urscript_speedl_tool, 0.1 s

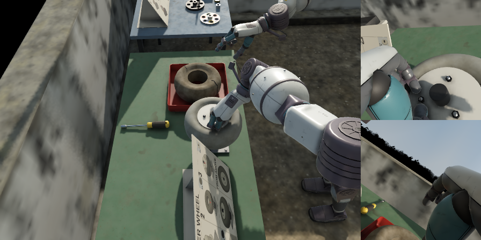R 175 784 968, -55 82 -13, -80 -57 -18, 58, tips 21 4 153, 21 111 154, 8 55 93. L 116 871 643, -10 99 9, 69 0 73, 11, tips 24 -36 133, 26 -81 136, 9 -54 92. Base. Camera 1043, -4 80 60, 100 4 0

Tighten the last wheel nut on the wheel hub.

speedl(in_tool([0.000, 0.000, 0.000, 0.00, 0.00, 0.00]), a=5) # right
rq_move(129) # right
set_thumb([0.000, 0.000, 0.000]) # right
set_index([0.000, 0.000, 0.000]) # right
set_middle([0.000, 0.000, 0.000]) # right
speedl(in_tool([0.000, 0.000, 0.000, 0.00, 0.00, 0.00]), a=5) # left
rq_move(231) # left
set_thumb([0.000, 0.000, 0.000]) # left
set_index([0.000, 0.000, 0.000]) # left
set_middle([0.000, 0.000, 0.000]) # left
set_base([0.000, 0.000, 0.00])
